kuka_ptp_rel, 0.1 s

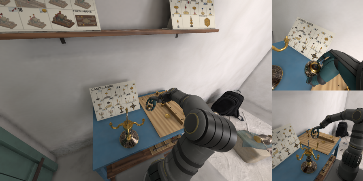R joints 95 17 62 110 34 50 -52, 436 -137 209, -3 42 -91, 100 7 0, 36, tips 13 6 105, 13 70 105, 6 38 53. Torso joints 460. Base. Camera 21 127 708, 76 -29 -59, -36 -93 0

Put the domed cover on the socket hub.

PTP_REL {A1 2.27, A2 -4.50, A3 1.75, A4 0.34, A5 3.52, A6 5.04, A7 -3.11}
GRIP(20.7)
